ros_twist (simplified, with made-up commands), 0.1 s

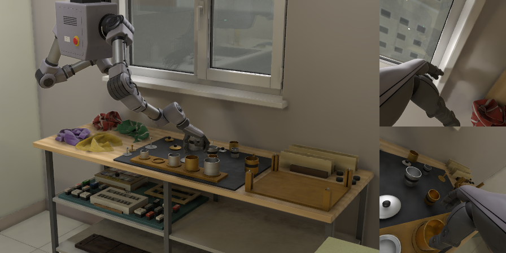R 256 -494 116, 0 0 -100, 88 -47 0, 74, tips 14 2 124, 25 91 126, 5 91 125, -11 40 66, -27 38 59. L 380 337 285, 21 55 -81, -94 -10 -31, 96, tips 15 12 123, 26 -105 124, 5 -106 125, -16 -106 122, -40 -102 103. Base. Camera -1397 -2357 970, 63 72 -28, 76 -65 1

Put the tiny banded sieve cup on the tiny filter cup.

right_twist: {linear: {x: 0.222, y: 0.013, z: 0.021}, angular: {x: -0.01, y: 0.00, z: 0.21}}
right_gripper: {position: 0.074}
right_thumb: {thumb_x: 0.000, thumb_y: 0.000, thumb_z: 0.000}
right_index: {index_x: 0.000, index_y: 0.000, index_z: 0.000}
right_middle: {middle_x: 0.000, middle_y: 0.000, middle_z: 0.000}
right_ring: {ring_x: 0.000, ring_y: 0.000, ring_z: 0.000}
right_little: {little_x: 0.000, little_y: 0.000, little_z: 0.000}
left_twist: {linear: {x: 0.000, y: 0.000, z: 0.000}, angular: {x: 0.00, y: 0.00, z: 0.00}}
left_gripper: {position: 0.096}
left_thumb: {thumb_x: 0.000, thumb_y: 0.000, thumb_z: 0.000}
left_index: {index_x: 0.000, index_y: 0.000, index_z: 0.000}
left_middle: {middle_x: 0.000, middle_y: 0.000, middle_z: 0.000}
left_ring: {ring_x: 0.000, ring_y: 0.000, ring_z: 0.000}
left_little: {little_x: 0.000, little_y: 0.000, little_z: 0.000}
cmd_vel: {linear: {x: 0.000, y: 0.000}, angular: {z: 0.00}}
